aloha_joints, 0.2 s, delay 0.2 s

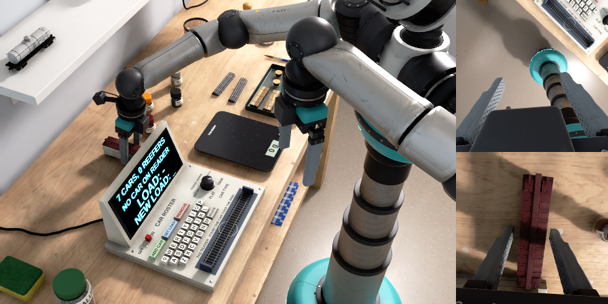R joints 69 41 -79 56 71 -75 -118, 530 -327 33, 10 -9 -99, -71 -70 -1, 50. L joints 125 45 -92 111 -58 101 -111, 322 130 365, 0 0 -100, 0 -100 0, 80. Torso joints 333. Camera 656 678 1011, -26 -66 -71, -93 36 0
[2.184, 0.781, -1.613, 1.936, -1.018, 1.771, -1.938, 1.00, 1.206, 0.708, -1.372, 0.979, 1.244, -1.307, -2.062, 0.63, 0.333]

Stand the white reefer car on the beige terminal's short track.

[2.184, 0.781, -1.613, 1.936, -1.018, 1.771, -1.938, 1.00, 1.206, 0.711, -1.372, 0.984, 1.243, -1.308, -2.060, 0.36, 0.333]
